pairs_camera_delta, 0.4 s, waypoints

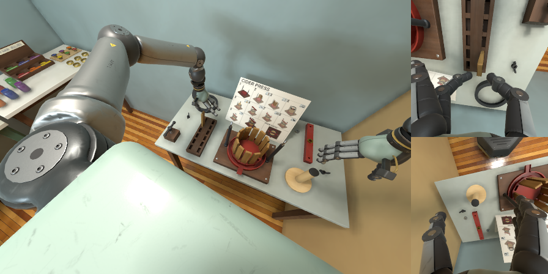R 466 92 451, -1 54 84, -85 -44 28, 126, tips 0 -75 145, 23 74 147, 0 74 147, -23 74 147. L -19 -170 831, 9 55 83, -91 -29 29, 26, tips 0 23 145, 23 -100 132, 0 -21 146, -23 -99 132. Base. Camera 802, 0 -53 -85

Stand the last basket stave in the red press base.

R: position x=+0 y=+0 z=+0 index index_x=+0 index_y=+0 index_z=+0 middle middle_x=+0 middle_y=+0 middle_z=+0 ring ring_x=+0 ring_y=+0 ring_z=+0 | L: position x=+1 y=+17 z=+27 rotation rx=-0.6 ry=+0.0 rz=+0.0 grip=+1 thumb thumb_x=+0 thumb_y=-1 thumb_z=+0 index index_x=+0 index_y=-4 index_z=-4 middle middle_x=+0 middle_y=+0 middle_z=+0 ring ring_x=+0 ring_y=-4 ring_z=-4 | base forward=+0 left=+0 turn_left=+0.0
